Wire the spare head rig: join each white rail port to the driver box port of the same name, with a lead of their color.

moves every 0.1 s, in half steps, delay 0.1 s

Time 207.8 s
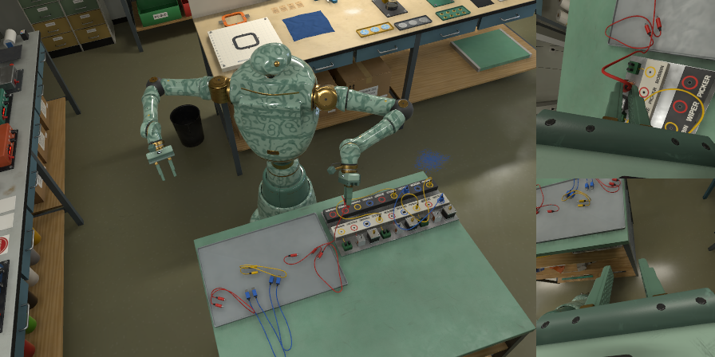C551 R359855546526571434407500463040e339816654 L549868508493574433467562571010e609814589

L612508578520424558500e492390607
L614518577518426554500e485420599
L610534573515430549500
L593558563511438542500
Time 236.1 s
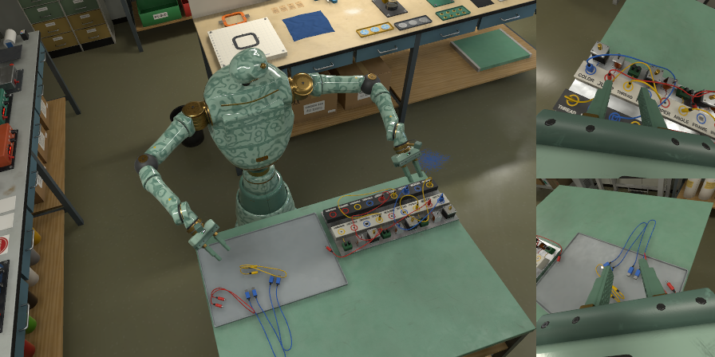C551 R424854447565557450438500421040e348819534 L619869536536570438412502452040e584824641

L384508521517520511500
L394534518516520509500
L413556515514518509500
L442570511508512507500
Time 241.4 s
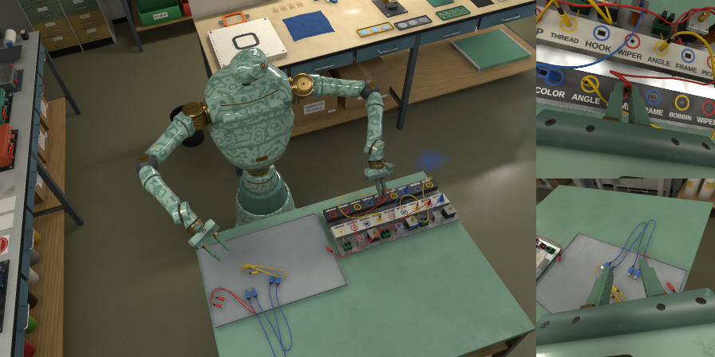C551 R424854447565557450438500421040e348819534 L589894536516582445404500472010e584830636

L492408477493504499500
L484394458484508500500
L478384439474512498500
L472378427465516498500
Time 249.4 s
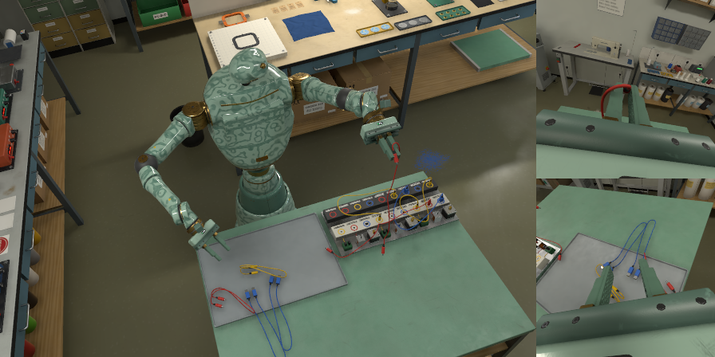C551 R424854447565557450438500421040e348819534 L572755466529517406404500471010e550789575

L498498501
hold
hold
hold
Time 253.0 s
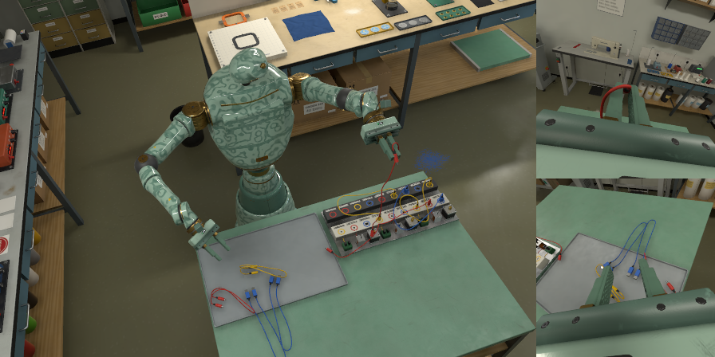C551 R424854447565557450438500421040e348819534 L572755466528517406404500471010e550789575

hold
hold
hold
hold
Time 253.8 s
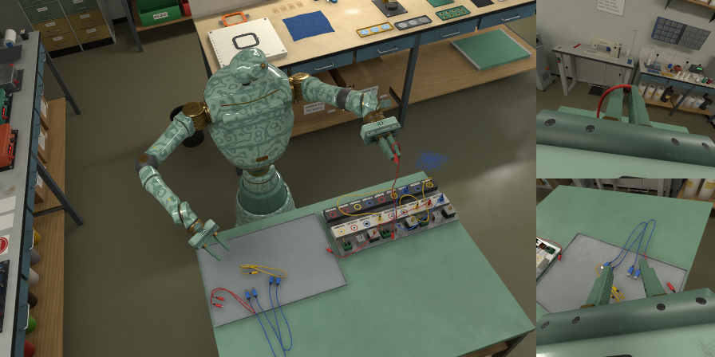C551 R424854447565557450438500421040e348819534 L572755466528517406404500471010e550789575

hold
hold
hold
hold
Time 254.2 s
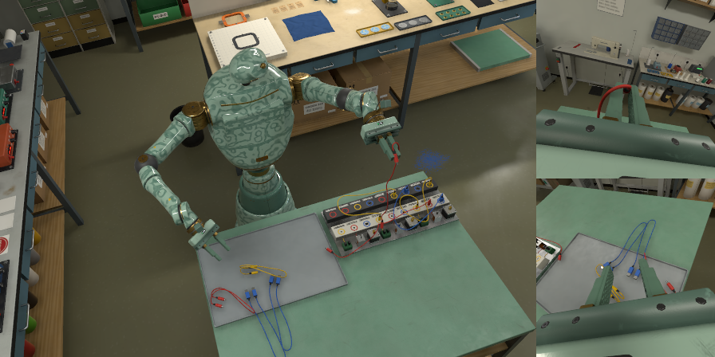C551 R424854447565557450438500421040e348819534 L572755466528517406404500471010e550789575

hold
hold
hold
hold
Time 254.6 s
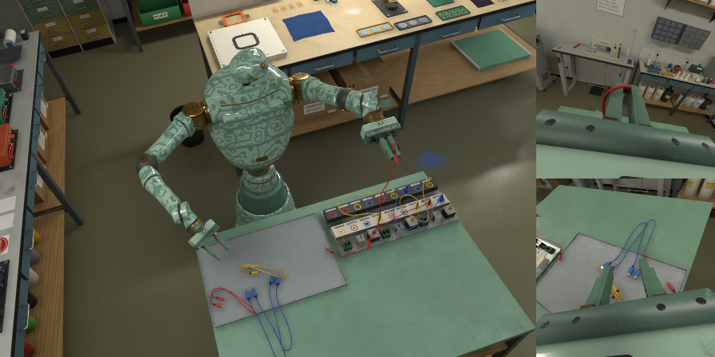C551 R424854447565557450438500421040e348819534 L572755466528517406404500471010e550789575

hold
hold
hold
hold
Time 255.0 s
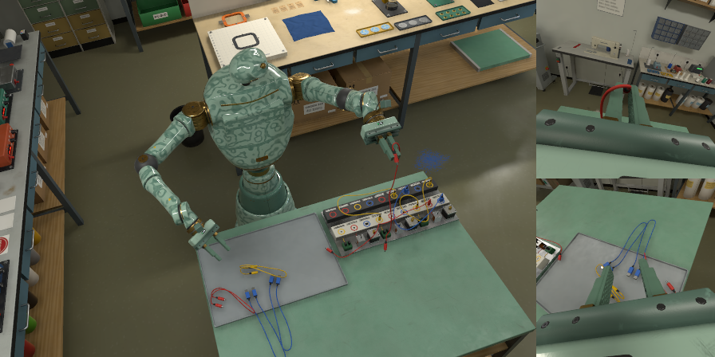C551 R424854447565557450438500421040e348819534 L572755466528517406404500471010e550789575

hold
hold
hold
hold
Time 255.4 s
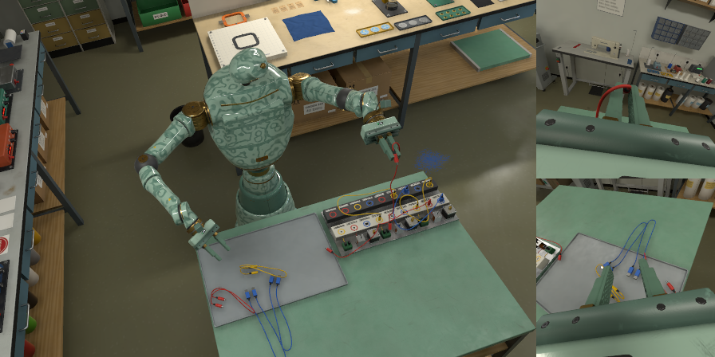C551 R424854447565557450438500421040e348819534 L572755466528517406404500471010e550789575

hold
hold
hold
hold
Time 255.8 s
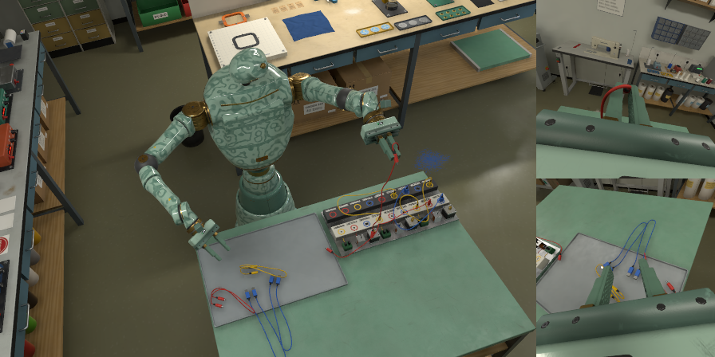C551 R424854447565557450438500421040e348819534 L572755466528517406404500471010e550789575

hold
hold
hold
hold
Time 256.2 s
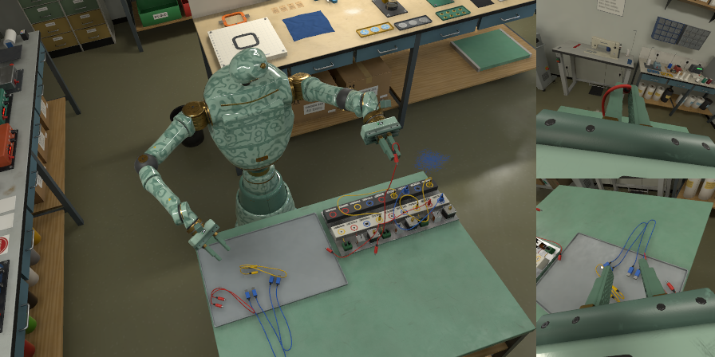C551 R424854447565557450438500421040e348819534 L572755466528517406404500471010e550789575

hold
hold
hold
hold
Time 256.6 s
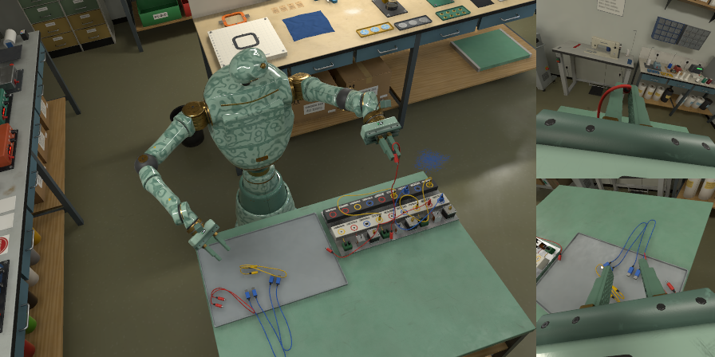C551 R424854447565557450438500421040e348819534 L572755466528517406404500471010e550789575

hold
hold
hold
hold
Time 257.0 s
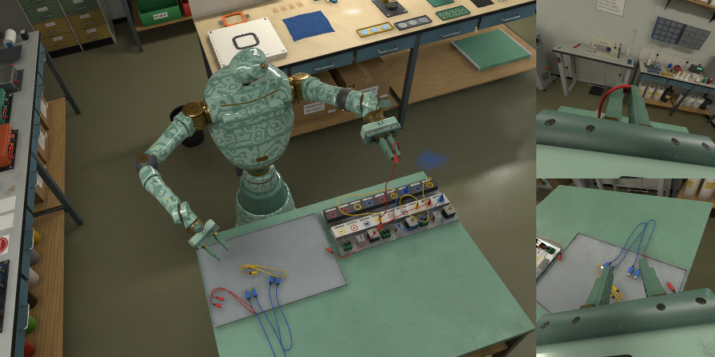C551 R424854447565557450438500421040e348819534 L572755466528517406404500471010e550789575

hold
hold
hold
L491498505500502500500
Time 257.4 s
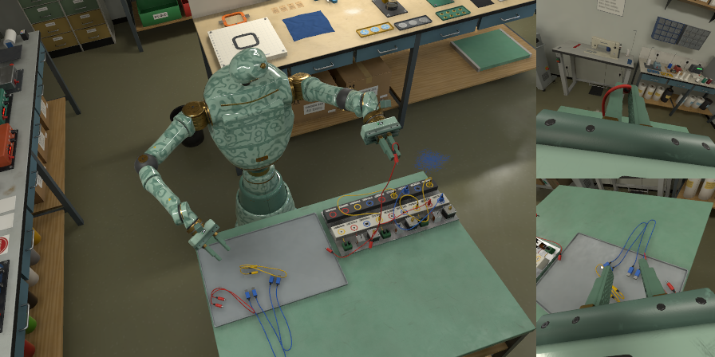C551 R424854447565557450438500421040e348819534 L572755466528517406404500471010e550789575

L481500508500504500500
L470500512501506502500
L460502515503508501500
L448502517502510499500
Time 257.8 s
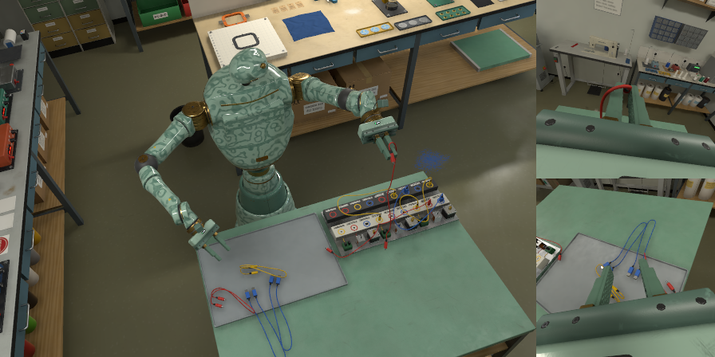C551 R424854447565557450439500421040e348819534 L568755467526517405404500473010e552790576

L438504520500512500500
L426502524501520502500
L419504527503530501500e521512514
L408504531504538500500e519512515
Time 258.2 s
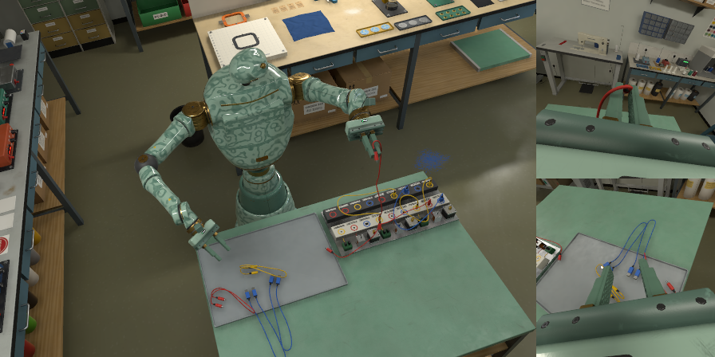C551 R424854447565557450439500421040e348819534 L556756470517518403402500482010e556793578

L395504534503540501500e515510510
L382504538503542501500
L373506543502544499500
L366504547500546500500
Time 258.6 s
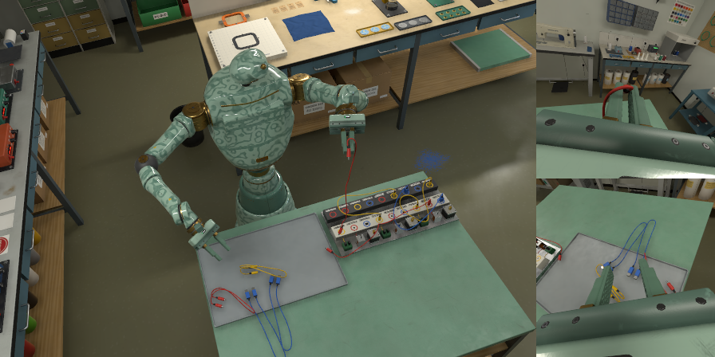C551 R424854447565557450439500421040e348819534 L535757477491520402400500509010e559795580

L360506548500546500500
L356510548501544502500
L355516544499544503500
L364524535499544503500
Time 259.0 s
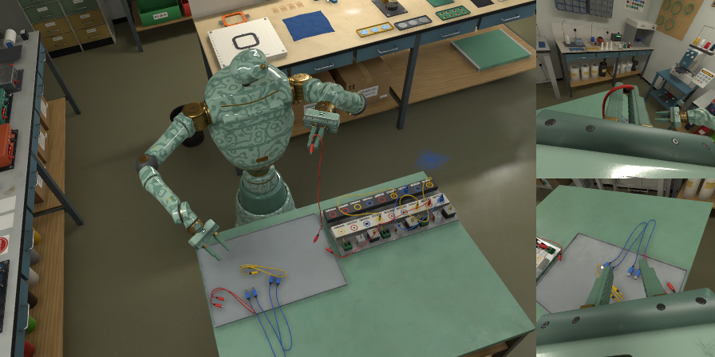C551 R424854447565557450438500421040e347819534 L507758486461520410408500539010e558798578

L374532527498544501500
L392534519496536502500
L406534514496528502500
L418528512498516501500
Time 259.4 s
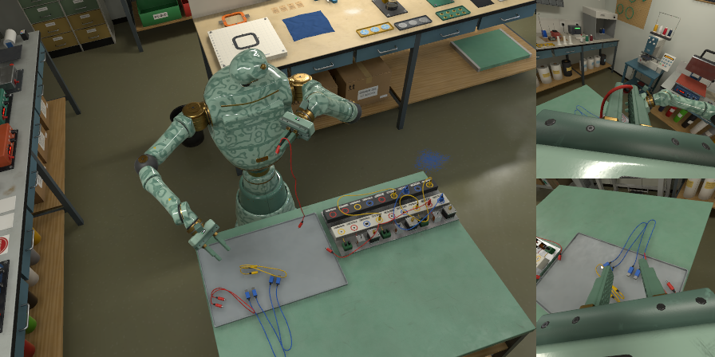C551 R424854447565557450438500421040e348819534 L481765491437518424423500564010e552804572

L423528512500508500500
L430532508
L440538503
L453544493
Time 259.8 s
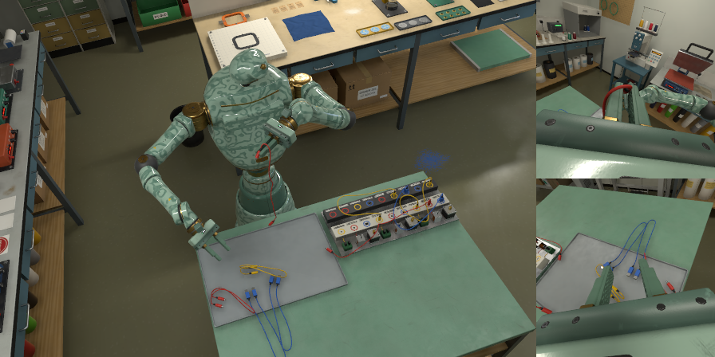C551 R424854447565557450438500421040e348819534 L464771493431517429428500570010e546807567

L464548488
L477550487
L488550491
L503554496
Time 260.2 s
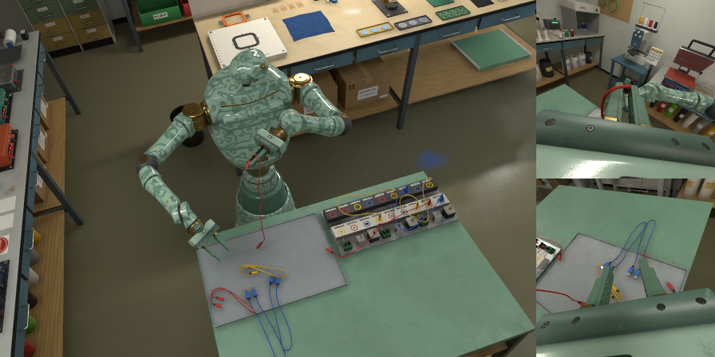C551 R424854447565557450438500421040e348819534 L456781491432518429428500570010e542813565

L514560501
L526564506
L537566510
L544568515503500501500
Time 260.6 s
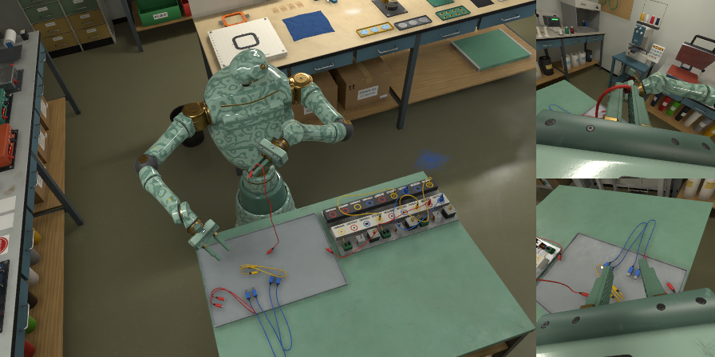C551 R424854447565557450439500421040e347819534 L459794490432517429428500569010e545822566

L550568516506496499500
L559572521516488496500
L567578523526482493500
L578588526535472490500
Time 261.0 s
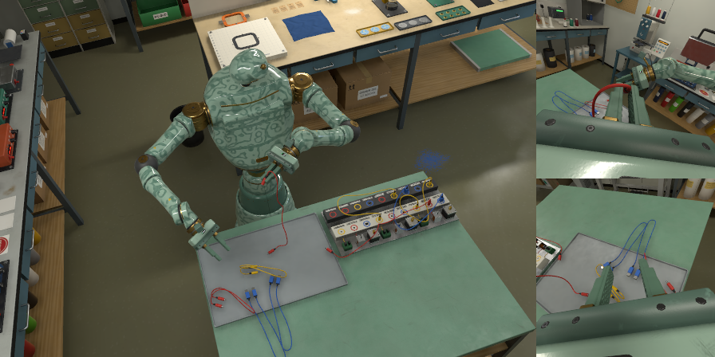C551 R424854447565557450439500421040e347819534 L469808493435522428425497567010e554831574

L589594530542466489500
L600598535542462489500
L607598538541458487500
L613596541539456488500
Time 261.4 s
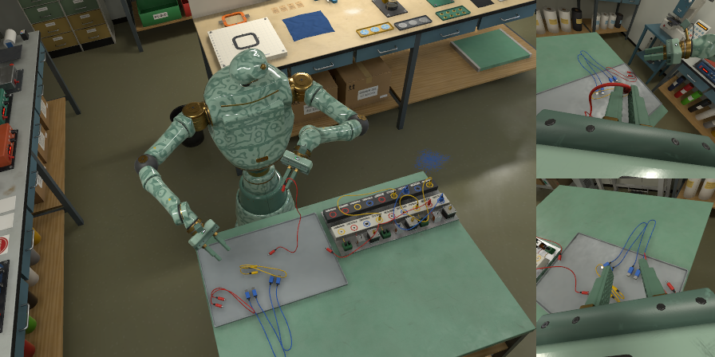C551 R424854447565557450439500421040e347819534 L487827500453545424412487546010e564831583

L614590543539454488500
L614592543536454487500
L614592543534452486500
L606594541531452486500
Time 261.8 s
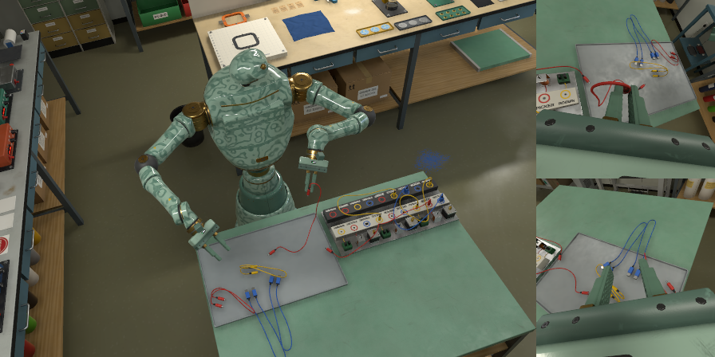C551 R424854447565557450439500421040e347819534 L510847509482568429402487512010e573830594

L596594539526454486500
L584590534520460487500
L573584531515470490500
L562572526508482493500
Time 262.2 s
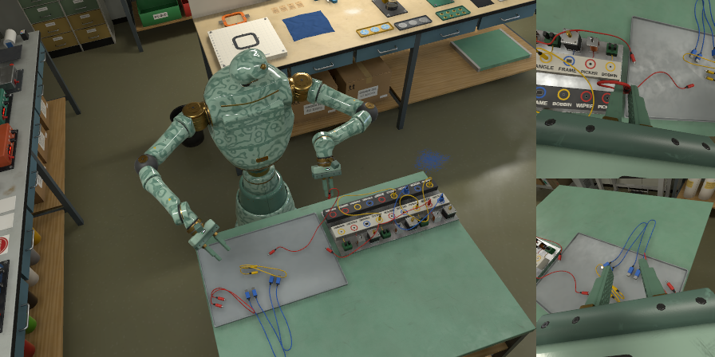C551 R424854447565557450439500421040e347819534 L530867517510580441402496479010e576832600

L555566522504492498500
L547556520
L541550517
L530546513
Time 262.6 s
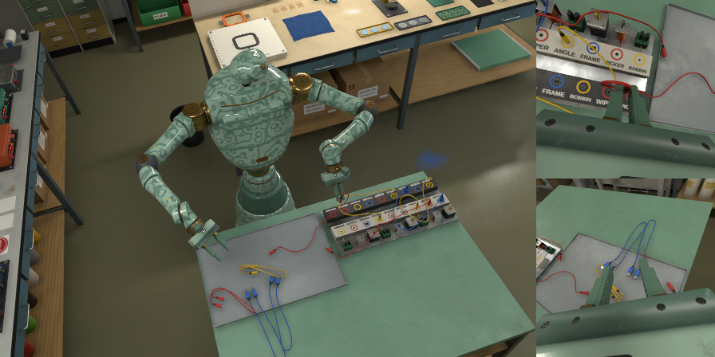C551 R424854447565557450439500421040e347819534 L542881522516582445404500471010e578836608

L521546509
L513542507
L506536503
L502522504
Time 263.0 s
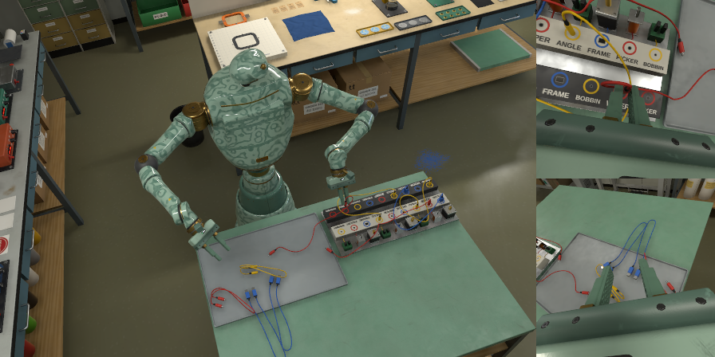C551 R424854447565557450438500421040e347819534 L547891523516582445404500471010e579839613

hold
hold
L500498500
L500502500
L498512501e496498497
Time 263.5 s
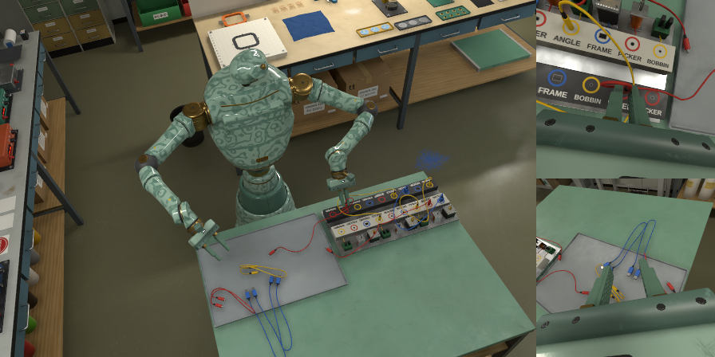C551 R424854447565557450438500421040e347819534 L548894524516582445404500471010e579840614

L498522501
L498520501
L499516503
L500510500
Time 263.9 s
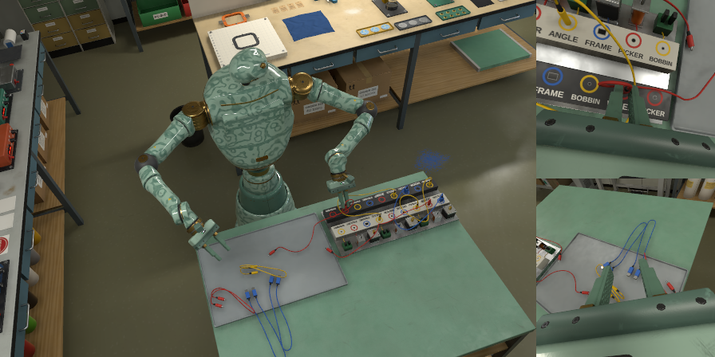C551 R424854447565557450438500421040e348819534 L548897524516582445404500471010e578840613

L501508502
L499506503
hold
hold
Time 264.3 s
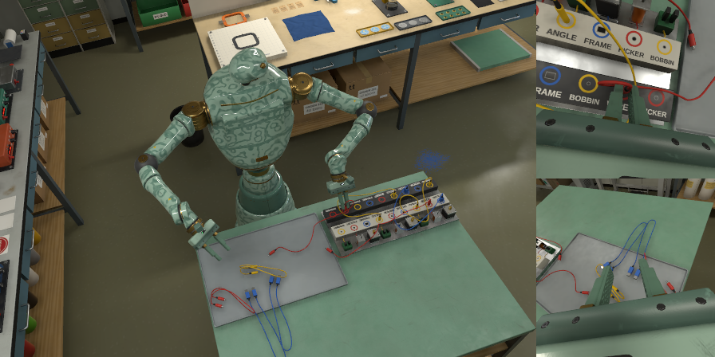C551 R424854447565557450439500421040e348819534 L548898524517582445404500471010e578841614

L500508500503500501500
L500510500
L500518500505500502500
L500526500
L498526501505500502500
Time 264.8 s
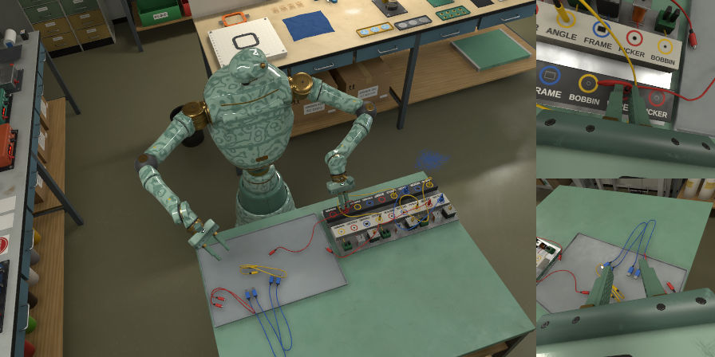C551 R424854447565557450439500421040e348819534 L548899524517582446404500471010e578841613

L499530503
L499526503506500503500
hold
hold
